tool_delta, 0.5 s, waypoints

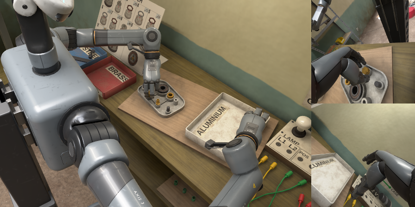R 308 774 633, 31 85 42, 37 -52 77, 96, tips 17 -13 122, 29 106 123, 6 107 125, -18 107 121. L -11 909 954, 1 100 0, -5 0 100, 34, tips 16 -21 124, 26 -72 125, 6 -72 124, -13 -40 67. Camera 969, 1 72 70, 100 -2 0

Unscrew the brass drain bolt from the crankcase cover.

R500500500t500500500i500500500m500500500r500500500 L500501500500502622501t500500500i501500500m500500500r500500500
